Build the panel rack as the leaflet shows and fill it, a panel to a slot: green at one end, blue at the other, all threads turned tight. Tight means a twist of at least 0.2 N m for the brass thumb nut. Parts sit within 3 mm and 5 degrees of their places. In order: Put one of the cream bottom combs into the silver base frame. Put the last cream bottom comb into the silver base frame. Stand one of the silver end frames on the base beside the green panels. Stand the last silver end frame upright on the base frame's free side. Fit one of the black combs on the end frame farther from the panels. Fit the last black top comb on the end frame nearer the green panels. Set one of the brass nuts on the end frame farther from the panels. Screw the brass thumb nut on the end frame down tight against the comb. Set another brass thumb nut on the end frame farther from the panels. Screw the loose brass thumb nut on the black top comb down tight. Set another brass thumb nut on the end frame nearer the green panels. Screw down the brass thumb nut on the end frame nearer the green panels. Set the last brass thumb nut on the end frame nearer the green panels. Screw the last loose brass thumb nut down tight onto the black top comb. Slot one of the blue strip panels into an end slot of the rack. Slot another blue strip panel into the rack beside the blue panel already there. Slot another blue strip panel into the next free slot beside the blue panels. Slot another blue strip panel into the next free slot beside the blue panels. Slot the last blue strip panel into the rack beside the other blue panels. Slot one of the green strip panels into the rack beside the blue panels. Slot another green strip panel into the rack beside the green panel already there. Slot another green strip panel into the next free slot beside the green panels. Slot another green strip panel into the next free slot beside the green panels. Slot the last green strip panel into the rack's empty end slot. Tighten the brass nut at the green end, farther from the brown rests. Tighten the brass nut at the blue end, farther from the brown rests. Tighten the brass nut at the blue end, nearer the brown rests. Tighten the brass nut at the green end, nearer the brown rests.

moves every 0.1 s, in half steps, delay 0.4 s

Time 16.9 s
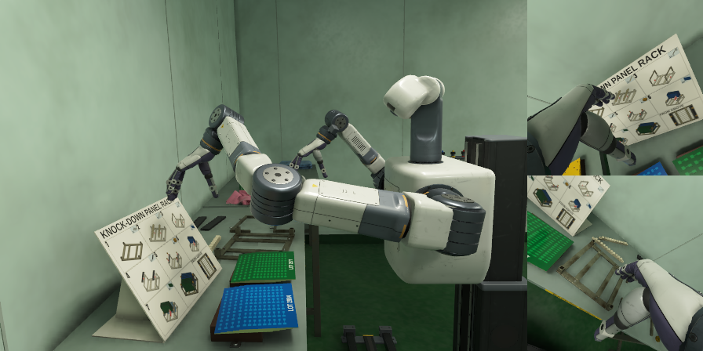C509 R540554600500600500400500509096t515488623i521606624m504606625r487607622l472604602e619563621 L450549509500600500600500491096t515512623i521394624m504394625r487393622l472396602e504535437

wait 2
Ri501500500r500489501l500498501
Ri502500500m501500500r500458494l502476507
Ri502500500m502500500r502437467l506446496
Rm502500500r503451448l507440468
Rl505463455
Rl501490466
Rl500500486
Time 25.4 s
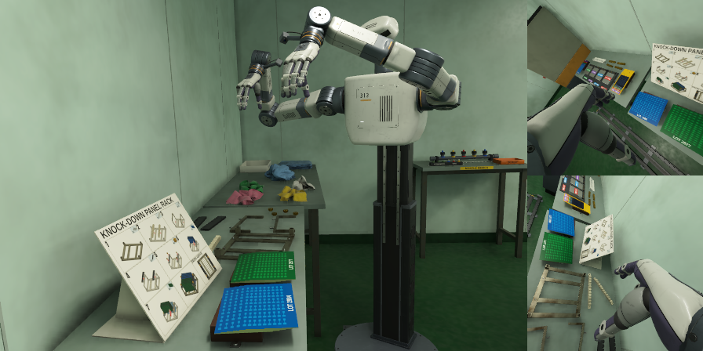C509 R488489642500600500443500418096t515488623i523606624m506606625r490540566l479539560e509497721 L523483519500600500557500582096t515512623i521394624m504394625r487393622l472396602e613470530

hold
hold
hold
hold
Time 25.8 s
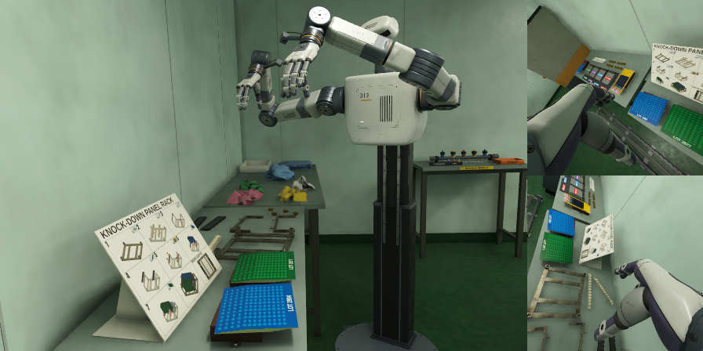C509 R488488642500600500443500418096t515488623i523606624m506606625r490540566l479539560e509497721 L524483519500600500557500582096t515512623i521394624m504394625r487393622l472396602e613470530

L506502499
L528514498500508500500
L554532491500516500500
L587548482500522500500
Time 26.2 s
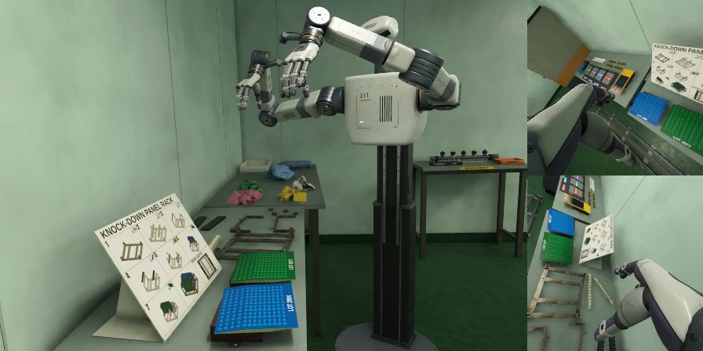C509 R488489642500600500443500418096t515488623i523606624m506606625r490540566l479539560e509497721 L523483519500600500557500582096t515512623i521394624m504394625r487393622l472396602e613470530

L608558480500528500500
L618564479502530501500
L619564482501532498500e633562458
L616564482501532498500e636558471
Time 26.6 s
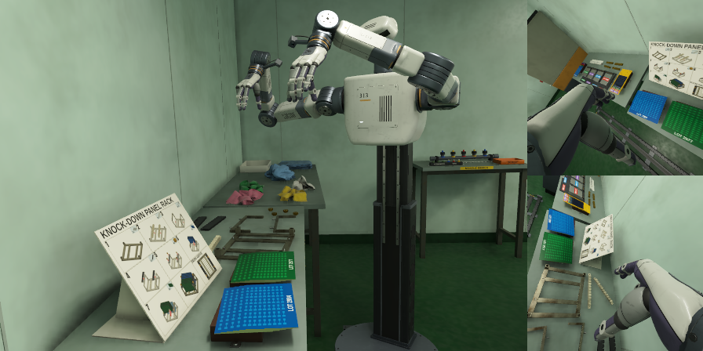C509 R488489642500600500443500418096t515488623i523606624m506606625r490540566l479539560e509497721 L530487519500600500563500578096t515512623i521394624m504394625r487393622l472396602e618473526

L615564484501532498500e639552484
L619568482501532498500
L617566481501530498500
L618566479501530498500
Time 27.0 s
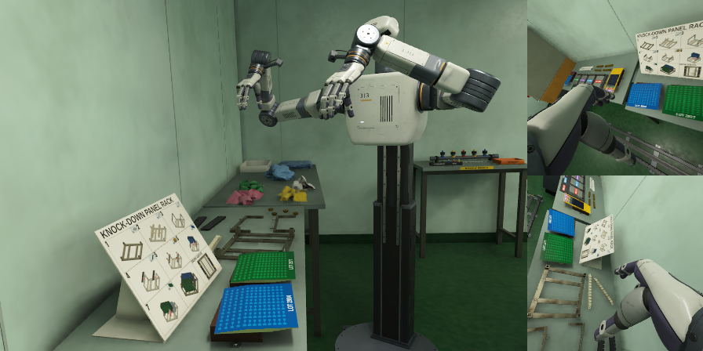C509 R488489642500600500443500418096t515488623i523606624m506606625r490540566l479539560e509497721 L554500514500600499578501563096t515512623i521394624m504394625r487393622l472396602e643487515

L617564481502530501500
L616564482502532501500
L616564482500532500500
L613562483501530498500
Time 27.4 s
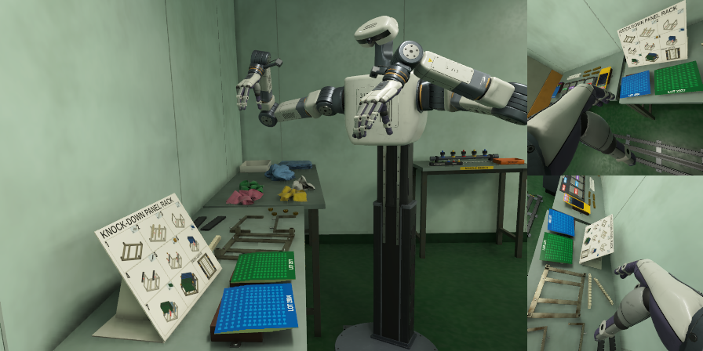C509 R488489642500600500443500418096t515488623i523606624m506606625r490540566l479539560e509497721 L577513511500600500590500545096t515512623i521394624m504394625r487393622l472396602e671497514

L609560482501528498500
L591550484500524500500
L567538487500518500500
L536520493500510500500
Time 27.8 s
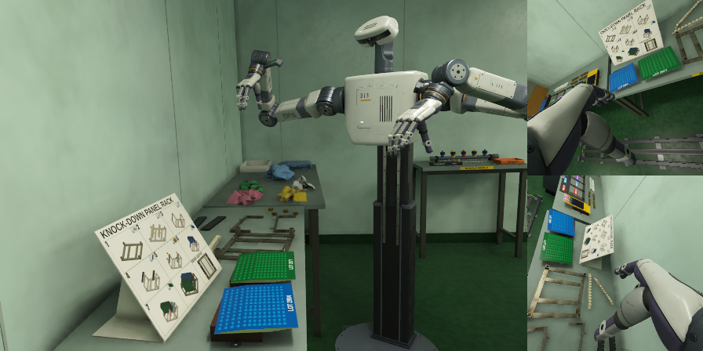C509 R488489642500600500443500418096t515488623i523606624m506606625r490540566l479539560e509497721 L601526507500600500597501524096t515512623i521394624m504394625r487393622l472396602e699501523

hold
hold
hold
hold
